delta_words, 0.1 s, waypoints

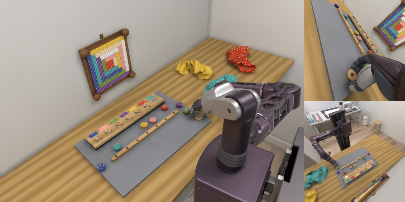R 157 857 904, -1 100 1, -98 -1 21, 39, tips 12 13 104, 20 65 105, 5 65 105, -9 34 55, -18 33 50. Base. Camera 881, -6 63 78, 100 9 0

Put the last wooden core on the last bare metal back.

R down 1 close 14t500512500i500488500m501489500r500500500l500500500 B500500500
